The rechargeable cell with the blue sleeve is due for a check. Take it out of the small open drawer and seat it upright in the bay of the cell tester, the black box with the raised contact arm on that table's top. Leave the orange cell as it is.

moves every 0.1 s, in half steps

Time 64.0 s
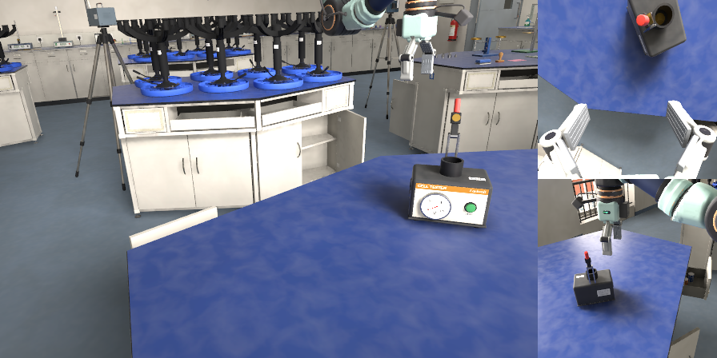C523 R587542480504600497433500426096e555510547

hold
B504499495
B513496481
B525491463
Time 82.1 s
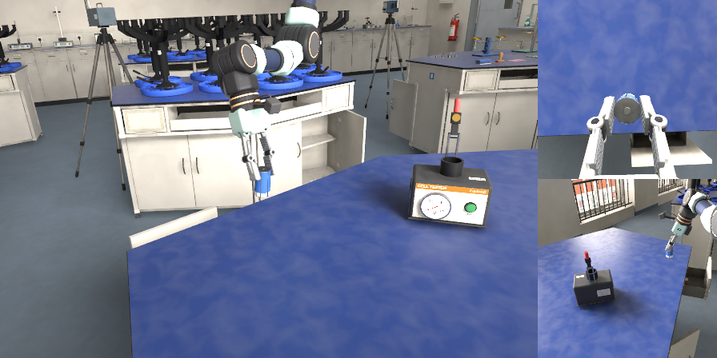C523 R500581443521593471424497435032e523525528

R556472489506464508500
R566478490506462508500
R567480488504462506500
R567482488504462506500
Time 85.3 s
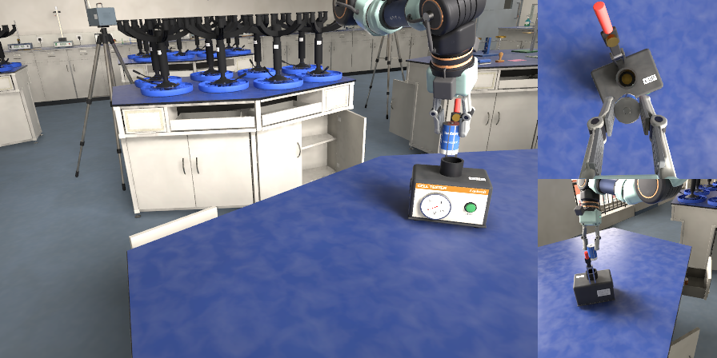C523 R591559436526592531578500437032e555501490

R536510545500498500500
R531518542
R522522528
R511522512
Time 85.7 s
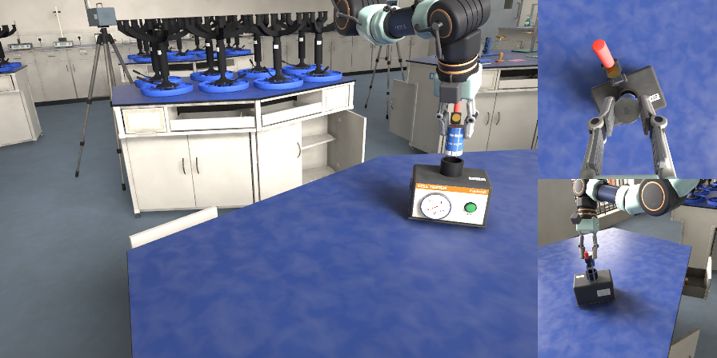C523 R597563443525592531578500438032e557507497

R503522503
R499524502
R500522500
R500514500
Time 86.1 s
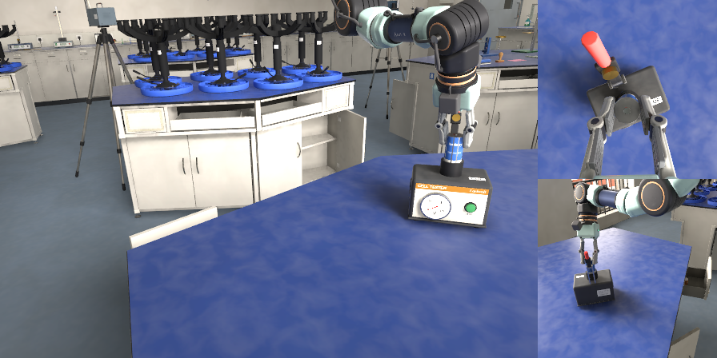C523 R597567444525591532578500438032e557507497

hold
hold
R498512499
R498524499
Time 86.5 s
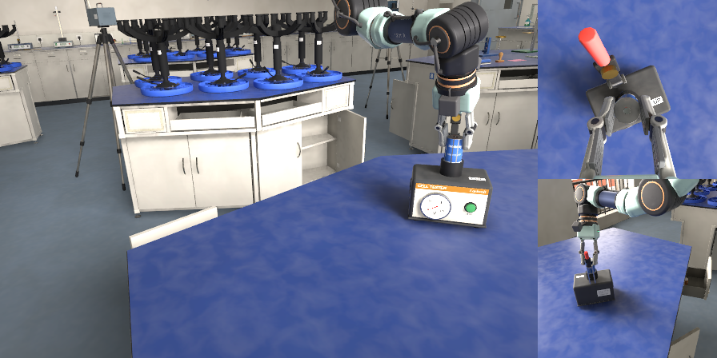C523 R597569444525591532578500438032e557507497

R500528500
R500528500
R500530500
R498528499
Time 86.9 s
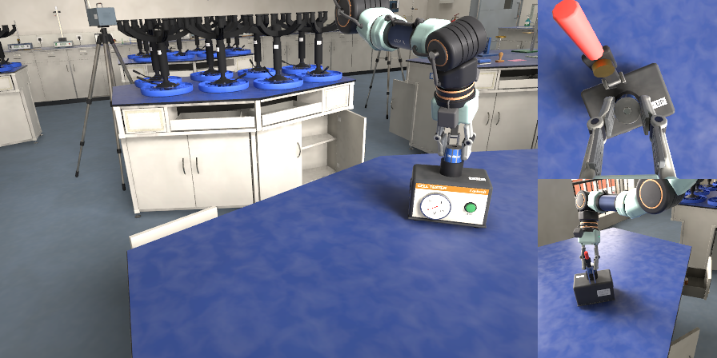C523 R597574443526591532578500438033e558506496

R498520499
hold
R499512502
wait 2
R499508502
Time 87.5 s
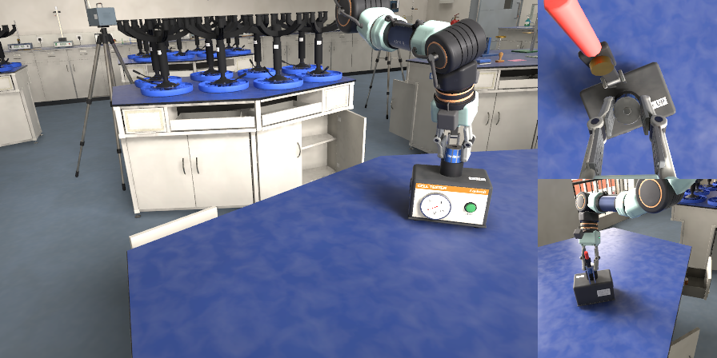C523 R597574443525591532578500438032e558506495

R499504502497500501518
hold
hold
hold
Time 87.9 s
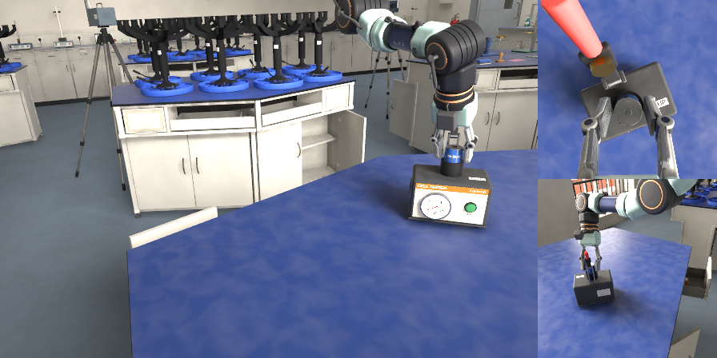C523 R597575444525592531578500438049e558506496

hold
hold
R501496498
R498484493
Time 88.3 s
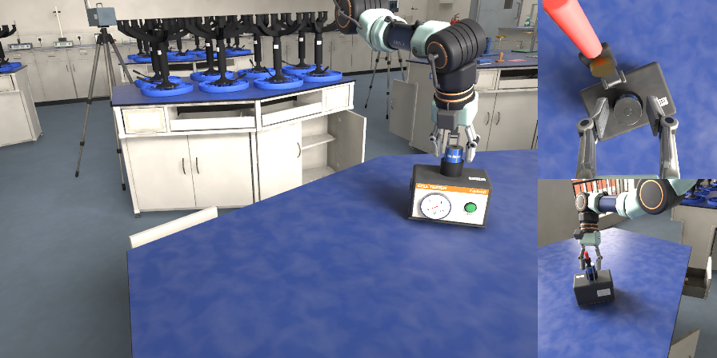C523 R597575444525592531578500438050e558506496

R495470488
R491454476497502497500
R488444465495502496540
R485442455493502496540
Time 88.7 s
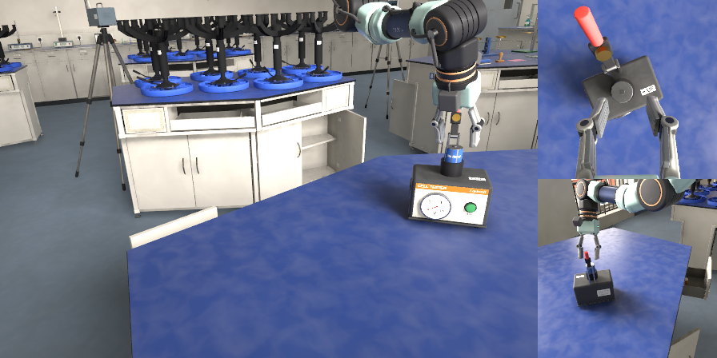C523 R595564437527592528578496437054e557505494

R485444451493502496540
R483450448492502498538
R481454448492502498500
R485466457495500496500
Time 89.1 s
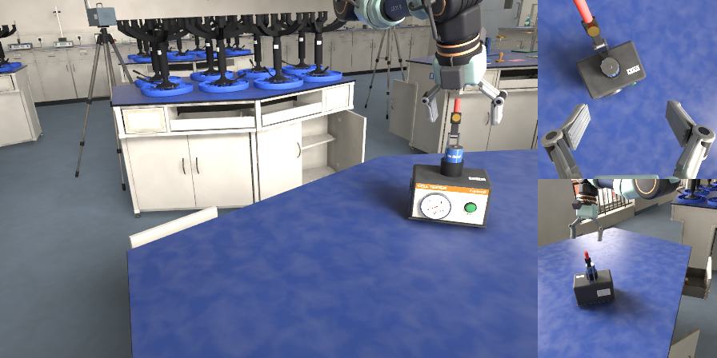C523 R591553426530593522577491436096e555499488

R491478470495500496500
R497490484
hold
R500500500
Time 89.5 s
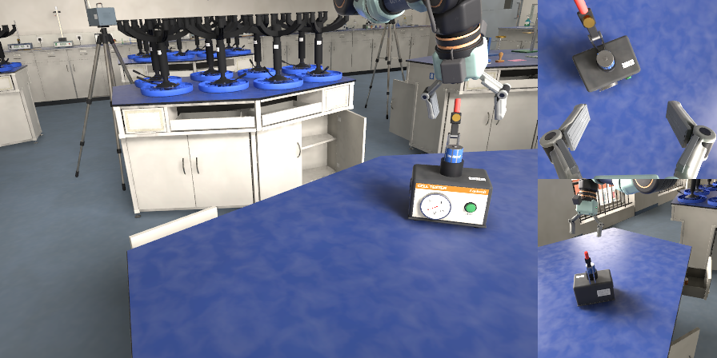C523 R591551423531593521576488437096e554496485

hold
hold
hold
hold
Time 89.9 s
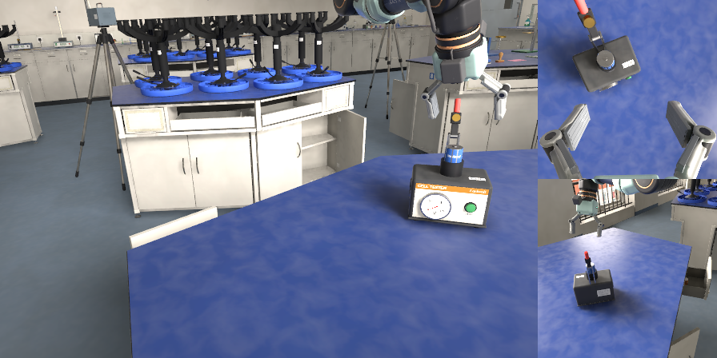C523 R591551423531593521576488437096e554496485

hold
hold
hold
hold
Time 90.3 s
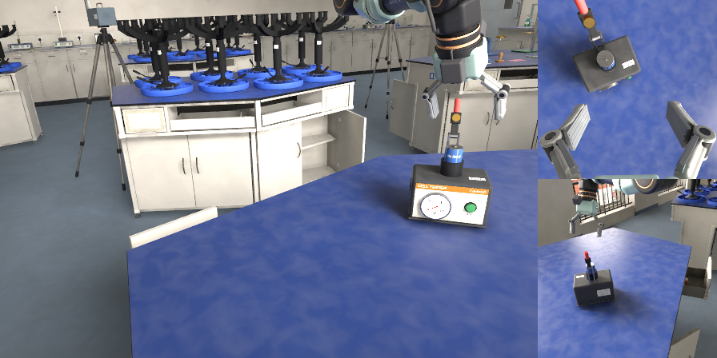C523 R591551423531593521576488437096e554496485

done
